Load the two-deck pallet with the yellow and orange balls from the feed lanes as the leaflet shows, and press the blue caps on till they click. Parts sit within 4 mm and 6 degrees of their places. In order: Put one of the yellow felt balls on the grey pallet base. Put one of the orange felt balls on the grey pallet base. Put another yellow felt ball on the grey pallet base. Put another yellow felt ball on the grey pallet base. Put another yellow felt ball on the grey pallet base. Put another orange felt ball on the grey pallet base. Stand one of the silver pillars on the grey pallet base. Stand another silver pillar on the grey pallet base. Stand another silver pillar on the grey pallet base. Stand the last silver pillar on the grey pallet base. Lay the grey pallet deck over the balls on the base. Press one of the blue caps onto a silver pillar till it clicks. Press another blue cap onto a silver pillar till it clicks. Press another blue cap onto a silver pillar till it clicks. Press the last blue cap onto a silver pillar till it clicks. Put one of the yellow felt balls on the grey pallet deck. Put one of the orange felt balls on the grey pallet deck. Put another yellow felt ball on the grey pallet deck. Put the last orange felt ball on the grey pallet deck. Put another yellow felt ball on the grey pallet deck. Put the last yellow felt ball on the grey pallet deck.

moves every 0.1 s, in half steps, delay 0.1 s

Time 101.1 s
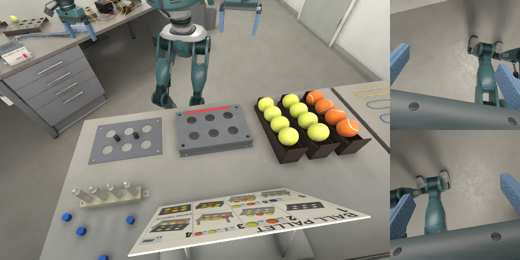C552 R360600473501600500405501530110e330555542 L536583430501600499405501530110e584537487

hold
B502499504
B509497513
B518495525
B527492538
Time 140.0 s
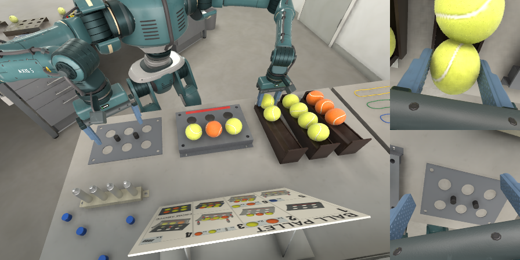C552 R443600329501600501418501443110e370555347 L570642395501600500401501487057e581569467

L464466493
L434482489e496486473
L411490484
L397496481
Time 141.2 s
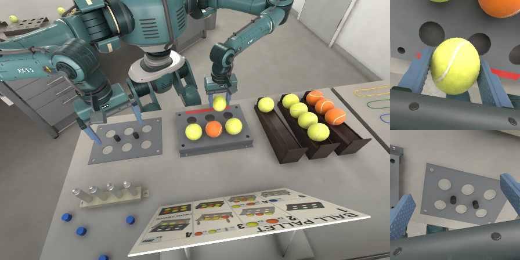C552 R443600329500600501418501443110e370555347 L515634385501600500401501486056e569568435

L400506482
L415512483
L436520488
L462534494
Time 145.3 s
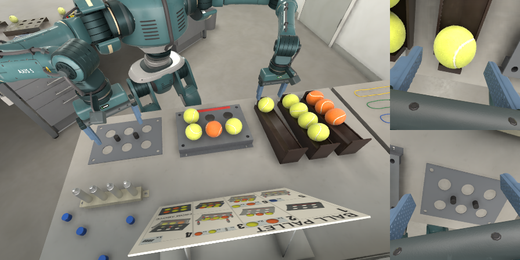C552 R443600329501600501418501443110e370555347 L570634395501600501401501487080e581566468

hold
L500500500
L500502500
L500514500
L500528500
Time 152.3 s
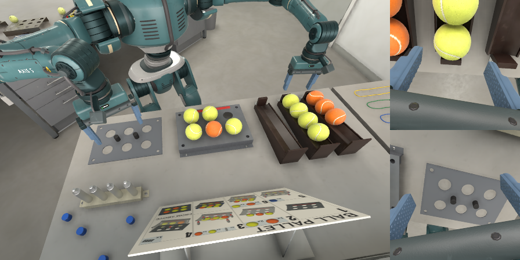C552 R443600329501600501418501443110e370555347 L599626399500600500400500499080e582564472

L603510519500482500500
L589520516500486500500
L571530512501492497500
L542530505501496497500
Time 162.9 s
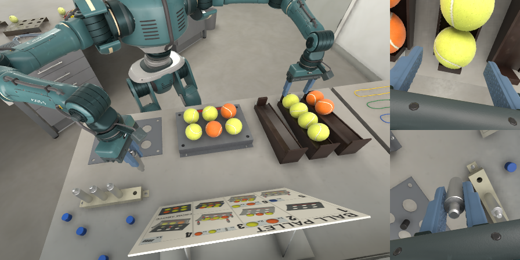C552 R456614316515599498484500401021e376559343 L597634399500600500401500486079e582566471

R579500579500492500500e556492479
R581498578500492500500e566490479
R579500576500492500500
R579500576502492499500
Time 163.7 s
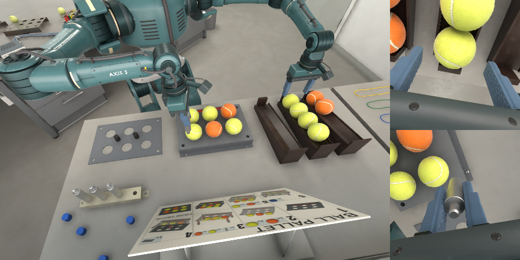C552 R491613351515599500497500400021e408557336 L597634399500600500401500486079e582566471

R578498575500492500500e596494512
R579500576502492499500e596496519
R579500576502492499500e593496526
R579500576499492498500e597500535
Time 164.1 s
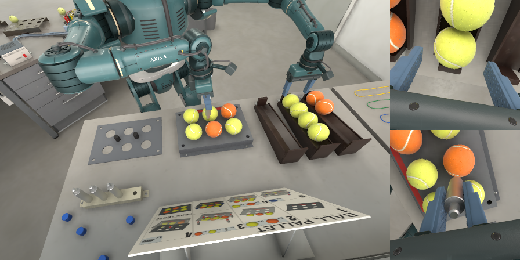C552 R508613368515599501503501400021e430555338 L597634399500600500401500486079e582566471

R581500578499492498500e594500542
R578504578500492500500e593500550
R575514574500492500500e586506555
R572530569501492497500
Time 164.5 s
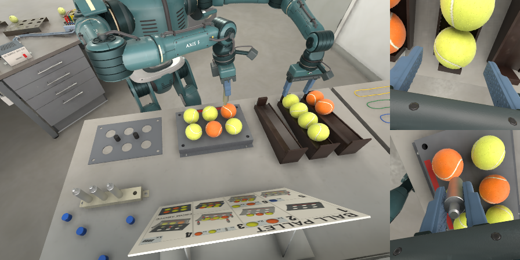C552 R526614385514599502509501400021e452555348 L597634399500600500401500486079e582566471

R556548554501494497500
R535558534
R517550515500498500500 L500500500
R505532504
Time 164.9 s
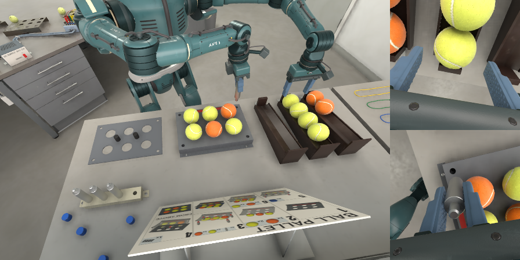C552 R538623398515599503513501401021e465561358 L597634399500600500401500486079e582566471

R501514502
R500504500
hold
hold
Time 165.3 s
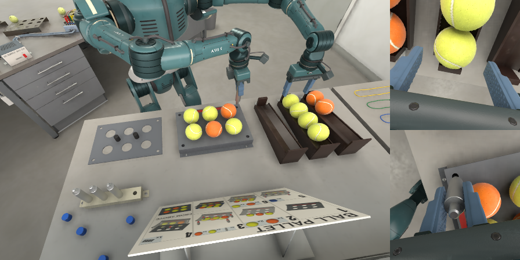C552 R539628398515599503513501401021e466563359 L597634399500600500401500486079e582566471

R498512501501500497500
R498524504
R498528504501500497500
R501526502
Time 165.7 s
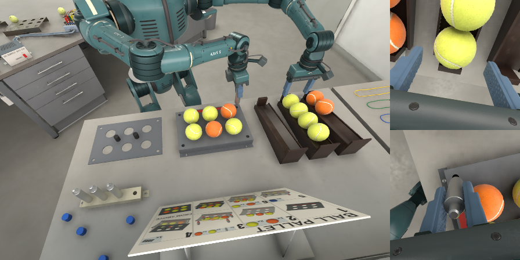C552 R539631399516599503513501401021e466565358 L597634399500600500401500486079e582566471

R500526500
R500526500e502510503
R500522500500500500500e501502502
R500518500e501506502
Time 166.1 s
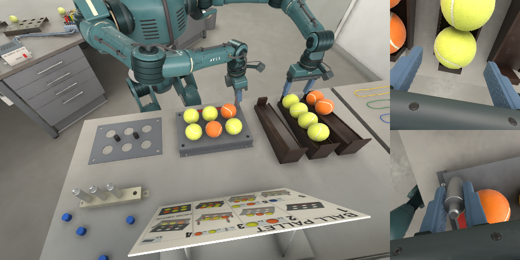C552 R539637399517599503513501401021e466568359 L597634399500600500401500486079e582566471

R500510500
hold
hold
R500504500500500500513
hold
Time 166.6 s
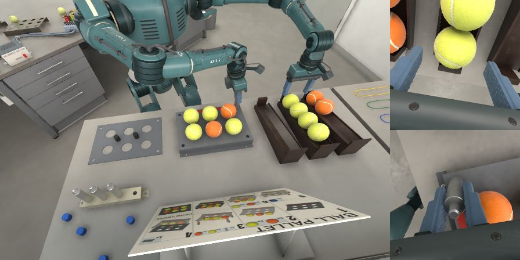C552 R539638399517599503513501401021e466569359 L597634399500600500401500486079e582566471

hold
hold
R500496500
R500486500
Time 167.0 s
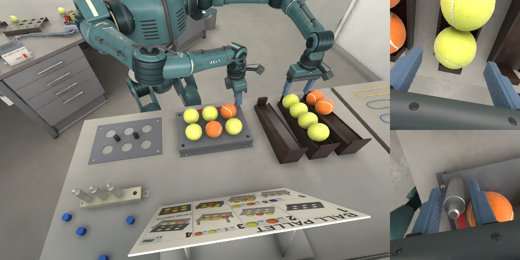C552 R539639399517599503513501401034e466569359 L597634399500600500401500486079e582566471

R500472500
R499448498
R493428493500500500503
R471428476
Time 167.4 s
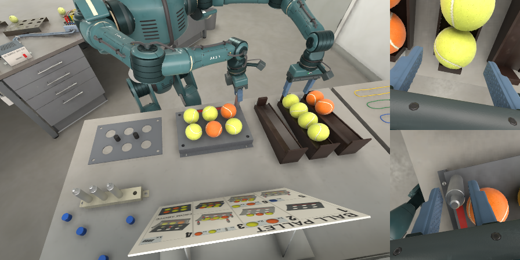C552 R539632399517599503513501401034e465566358 L597634399500600500401500486079e582566471

R449442455500502500500e452460458
R435462441
R425480433501504502500
R421494431501504502500
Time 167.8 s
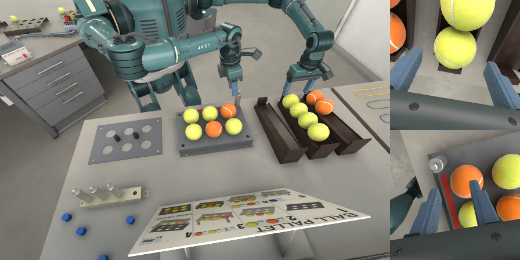C552 R529620390517598503513501401037e455558350 L597634399500600500401500486079e582566471

R421498431498504501500
R422502432499504503500e409496463
R421502431501504502500e406498470
R422500430501504502500e404496477
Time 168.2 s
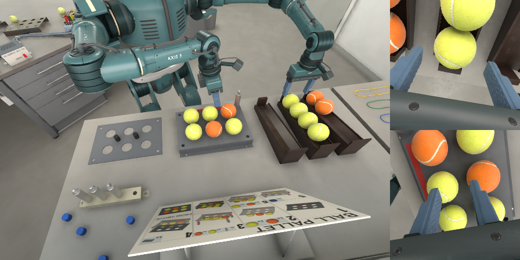C552 R512619375517599502509501400037e435557340 L597634399500600500401500486079e582566471

R422500430500504500500
R424500431498504501500
R422502432499504503500
R421502431501504502500
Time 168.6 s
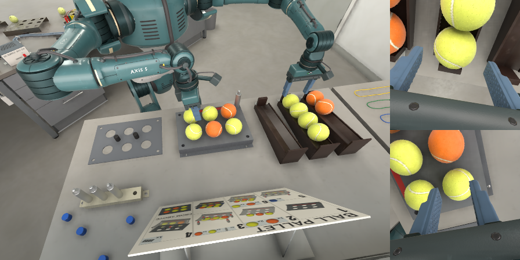C552 R494619359517598501506500400037e413558336 L597634399500600500401500486079e582566471

R424502431500504500500
R424500431498504501500e415502515
R421500431499504503500e419496520
R422500430501504502500
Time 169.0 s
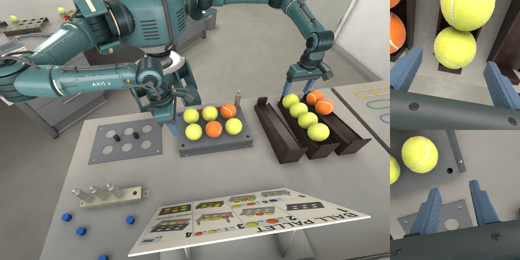C552 R477619343517599501503500400037e392559338 L597634399500600500401500486079e582566471

R422500430500504500500
R424500431500504500500
R424502431499504503500
R421502431499504503500
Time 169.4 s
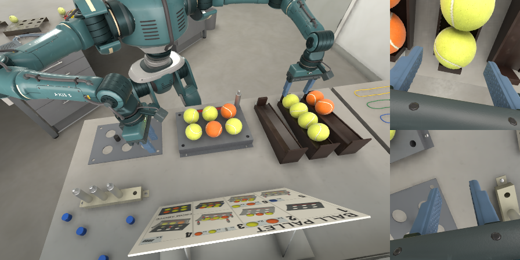C552 R460619328517599501501501400037e377560343 L597634399500600500401500486079e582566471

R421502431500504500500
R422504430500504500500e463500523
R425508433498504501500e475500517
R436516442e482502512
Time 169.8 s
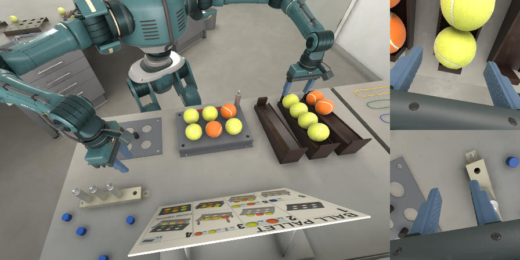C552 R442619312517599500498501400037e367562348 L597634399500600500401500486079e582566471

R449524455500502500500
R469524473
R486522487
R497512495
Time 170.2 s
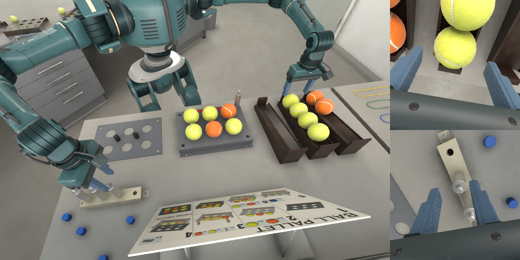C552 R431624302516599500496501400037e364562350 L597634399500600500401500486079e582566471

hold
hold
R500514500498500501500
R500532500
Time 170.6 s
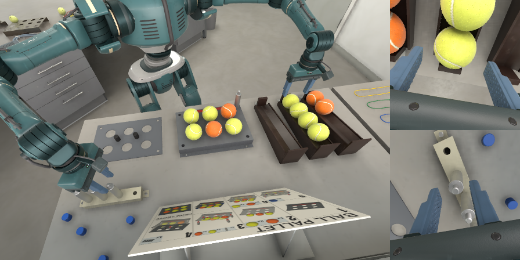C552 R430626301516599500496500400037e364563350 L597634399500600500401500486079e582566471

R500550500
R500562500
R500552500
R500534500
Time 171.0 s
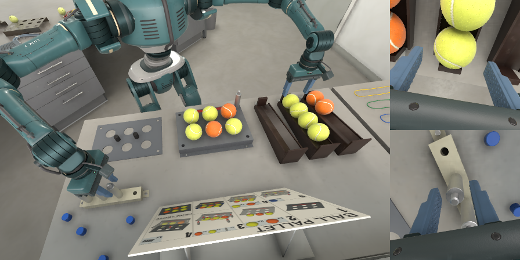C552 R430636301516599499496500400037e365565350 L597634399500600500401500486079e582566471

R500514500
hold
hold
R500500500501502502463
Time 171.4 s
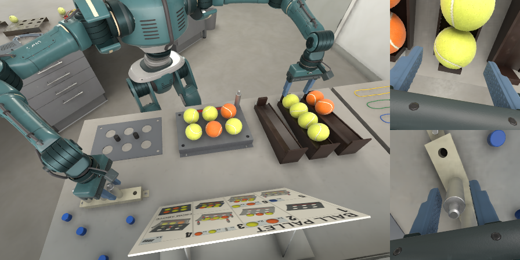C552 R430640301516599499496500400037e366566349 L597634399500600500401500486079e582566471

hold
R500500500500500500500
hold
hold
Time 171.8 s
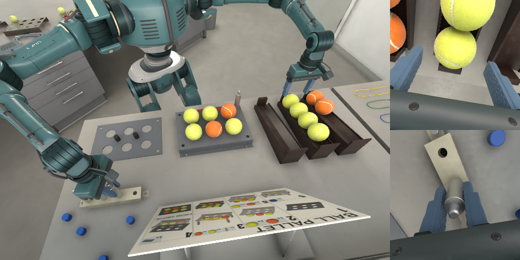C552 R430640301515599499495500400021e366566349 L597634399500600500401500486079e582566471

hold
R500492500
R500480500
R501466502
R503454501
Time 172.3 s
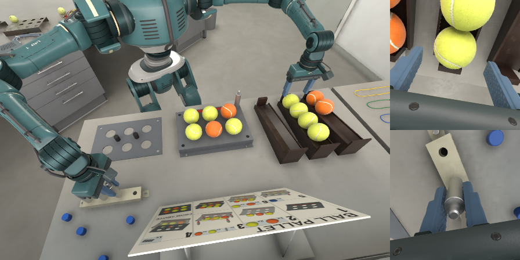C552 R430637301515599499495500400021e366566349 L597634399500600500401500486079e582566471

R518458509
R544470521e514488488
R569482533e529490478
R586488540e541494474
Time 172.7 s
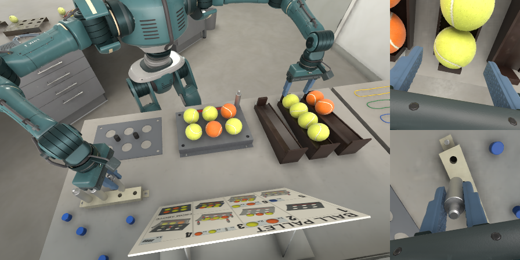C552 R437629304515599499495500400021e367564349 L597634399500600500401500486079e582566471

R595494546e550498470
R599496548e557498470
R598500547e563498471
R595500546e571494473
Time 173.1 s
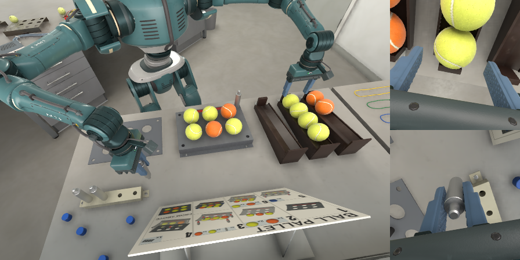C552 R458628315515599499496500400021e378563342 L597634399500600500401500486079e582566471

R598500547
R598500547
R596500548
R596498548
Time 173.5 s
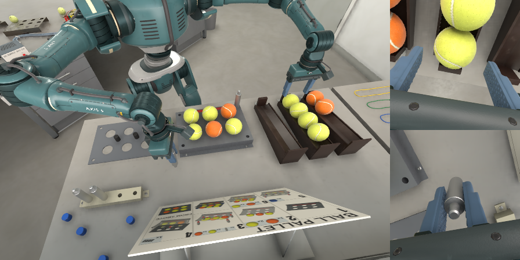C552 R479629325515599500496501400021e395562337 L597634399500600500401500486079e582566471

R598498547e589496495
R595500546e592496500
R595498546e594502506
R598498547e597504514
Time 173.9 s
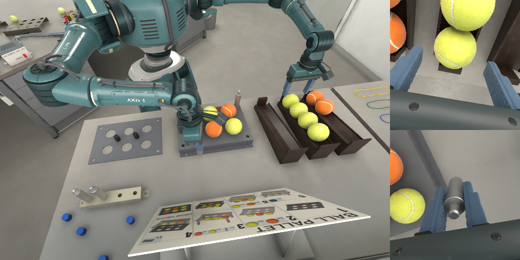C552 R501629336515599500496501400021e415562335 L597634399500600500401500486079e582566471

R597500545e594502520
R598500547e594502527
R596498548e596502533
R596498548
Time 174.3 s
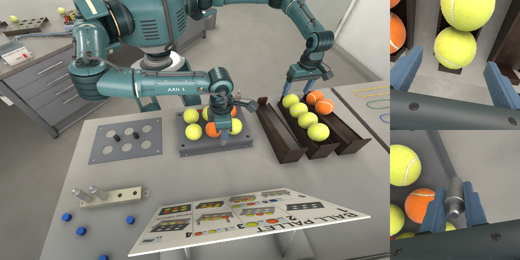C552 R522629347515599501496501400021e437563340 L597634399500600500401500486079e582566471

R591500544
R579500538
R560500527
R539498517
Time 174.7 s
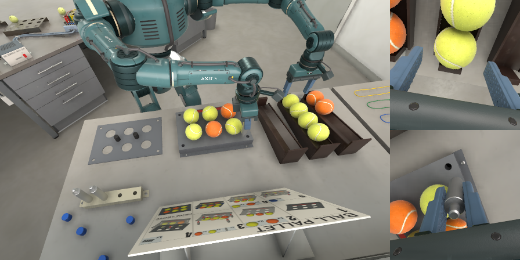C552 R541629356515599501496502400021e456565350 L597634399500600500401500486079e582566471

R520498508
R507500503
hold
hold
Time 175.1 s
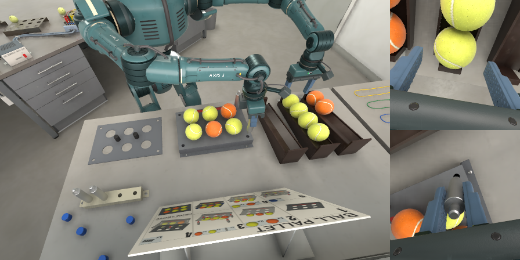C552 R545629358515599501496501400021e461566354 L597634399500600500401500486079e582566471

hold
R499510498499500498500
R499522498
R498528501
R500526500
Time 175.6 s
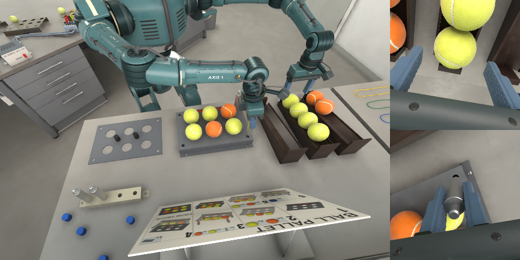C552 R544631358516599500495501400021e461567354 L597634399500600500401500486079e582566471

R500524500e505506504
R500524500
R500522500
R500518500
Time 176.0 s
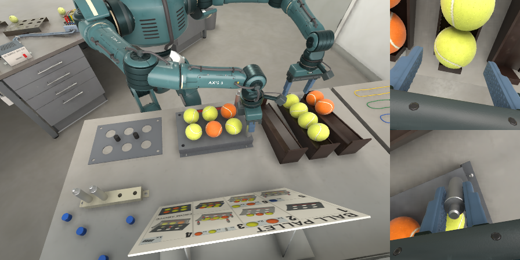C552 R545637358516599500496501400021e461569355 L597634399500600500401500486079e582565471

hold
R499502498
hold
hold
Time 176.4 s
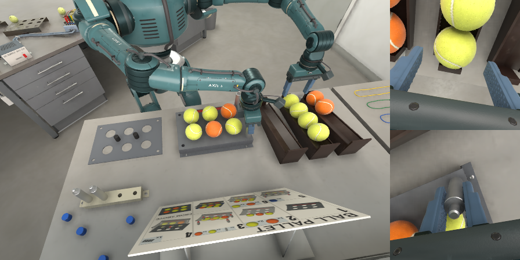C552 R545639358516599500496501400021e461571355 L597634399500600500401500486079e582565471

R500502500500500500513
hold
hold
hold
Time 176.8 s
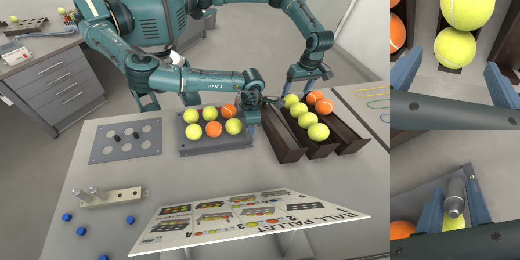C552 R544639358516599501496501400032e461571355 L597634399500600500401500486079e582565471

R500492500
R500480500
R499458498
R496432498
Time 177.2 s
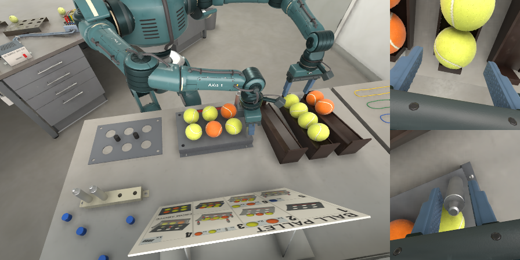C552 R544637358516599500496501400034e461570355 L597634399500600500401500486079e582565471

R478424489498500501503
R448436477499502503500e453456464 Le500502500
R423454466501502504500e432462454
R407474460502502506500e421480452
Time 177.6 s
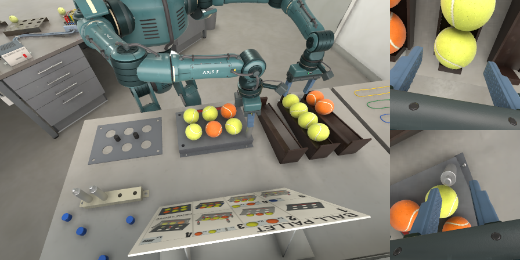C552 R539623355516599500495500400037e455562350 L597634399500600500401500486079e582566471

R402490456501504509500e416486459
R399498453501506509500
R399502455501504509500
R400500457501504509500
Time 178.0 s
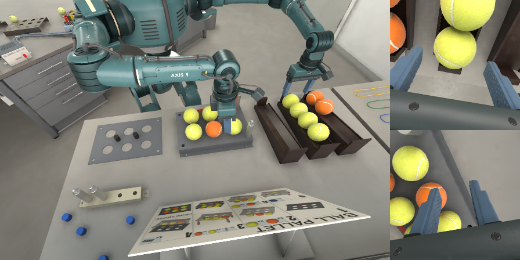C552 R518619345511599499492500400037e437558340 L597634399500600500401500486079e582566471

R398500454501504509500
R401502454501504509500e416496487
R401502454501504509500e418490493
R399500455501504509500
